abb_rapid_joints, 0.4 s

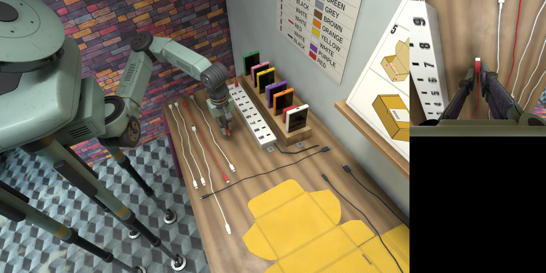R joints -65 105 81 129 73 88 21, 587 -10 63, 0 0 -100, -100 -8 0, 11. Torso joints 596. Base. Camera 475 -664 798, 2 66 -75, 94 -27 -20
MoveAbsJ [-65.5,105.2,80.6,129.3,72.6,87.5,21.0], vmax, fine, tool0;
g_MoveTo 11.2;
Set_torso [596.2];
Set_base [0.0,0.0,0.0];

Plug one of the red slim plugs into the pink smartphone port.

MoveAbsJ [-71.6,110.6,72.4,122.2,63.5,93.0,9.0], vmax, fine, tool0;
g_MoveTo 8.5;
Set_base [0.1,0.0,0.0];
